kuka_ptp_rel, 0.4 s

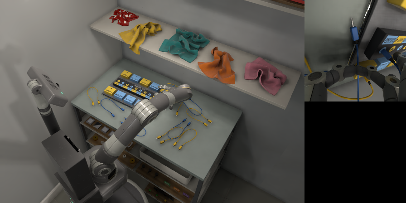R joints 24 35 29 89 13 57 -147, 717 130 41, 22 59 -77, -47 76 45, 0, tips 0 -9 158, 30 95 176, 0 8 161, -30 94 176. Torso joints 533. Base. Camera -233 -691 1381, 46 48 -74, 73 -69 0

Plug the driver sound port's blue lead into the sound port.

PTP_REL {A1 3.92, A2 -4.52, A3 -0.34, A4 3.05, A5 -7.44, A6 8.39, A7 -6.64}
GRIP(0.4)
